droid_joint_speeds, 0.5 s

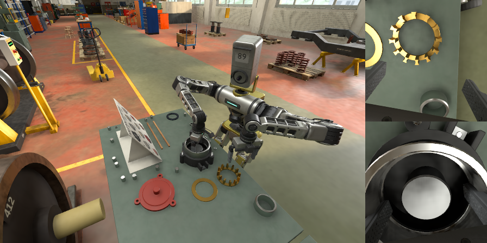R joints 112 9 -110 92 -68 74 -40, 412 17 79, 0 0 -100, 90 44 0, 103. L joints 134 63 -118 119 -68 92 -68, 360 270 165, 0 0 -100, -88 47 0, 110. Torso joints 356. Base. Camera 931 532 774, -51 -64 -58, -78 62 0

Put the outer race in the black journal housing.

[-0.04, 0.00, -0.03, 0.01, -0.04, -0.04, 0.01, 0.00, 0.00, 0.00, 0.00, 0.00, 0.00, 0.00, 0.00, 0.00, 0.000, 0.000, 0.000, 0.000]
